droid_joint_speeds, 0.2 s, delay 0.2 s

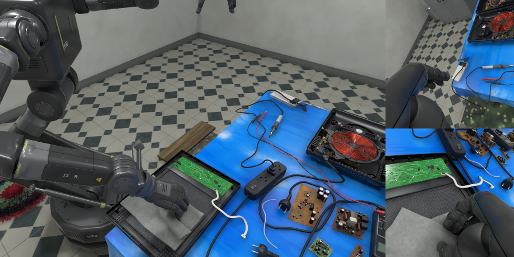R joints 6 82 -36 95 72 -21 26, 409 -474 30, 1 21 -98, 99 -12 -2, 22, tips 15 28 125, 21 65 125, 4 65 125, -12 66 122, -27 69 109. L joints 95 1 -49 66 40 -104 45, 600 -3 447, -1 0 -100, -100 0 1, 96, tips 15 12 123, 21 -106 124, 4 -106 125, -13 -107 122, -28 -104 102. Torso joints 266. Camera 428 -914 667, 8 77 -63, 99 -10 0

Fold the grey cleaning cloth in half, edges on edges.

[-0.03, 0.03, 0.00, 0.03, -0.02, 0.03, 0.05, 0.93, 0.000, 0.012, 0.001, 0.000, -0.020, 0.000, 0.000, -0.020, 0.000, 0.000, -0.018, 0.000, 0.000, -0.015, 0.000, 0.00, 0.00, 0.00, 0.00, 0.00, 0.00, 0.00, 0.00, 0.000, 0.000, 0.000, 0.000, 0.000, 0.000, 0.000, 0.000, 0.000, 0.000, 0.000, 0.000, 0.000, 0.000, 0.000, 0.000]
